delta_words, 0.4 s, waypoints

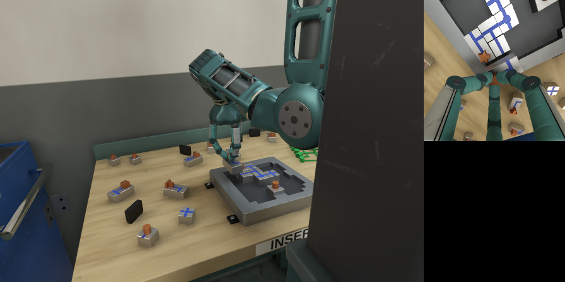R 36 267 596, 1 100 0, -64 0 -77, 5, tips 0 -11 151, 10 6 151, -9 5 151. Base. Camera 366, -2 36 93, 100 5 0

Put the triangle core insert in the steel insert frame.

R down 38 away 2 tipnear 1 open 46t500536471i459475452m542475451 B500500500
